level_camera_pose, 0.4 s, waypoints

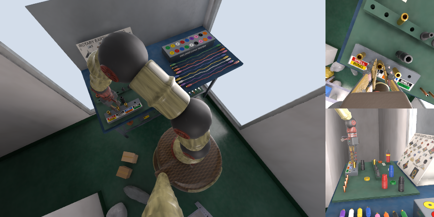R -324 799 369, -1 100 1, 53 -1 85, 18. Camera 1735, 0 91 42, 100 0 0
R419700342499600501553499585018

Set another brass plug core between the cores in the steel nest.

R419700342499600501553500585033
